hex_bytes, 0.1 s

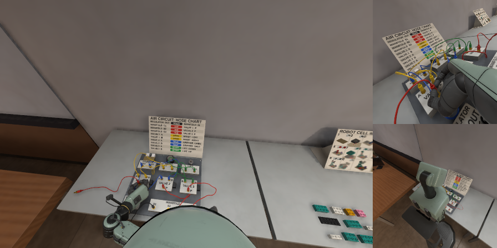R -297 832 328, -34 60 73, 90 -1 43, 1, tips 23 40 130, 24 67 132, 8 54 76, -13 52 68. Base. Head 3 44. Camera 889, 0 70 72, 100 0 0

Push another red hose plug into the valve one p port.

7FA7FB7FB7FF7827FDFFF800800800800800800800800800800800800800800800800800
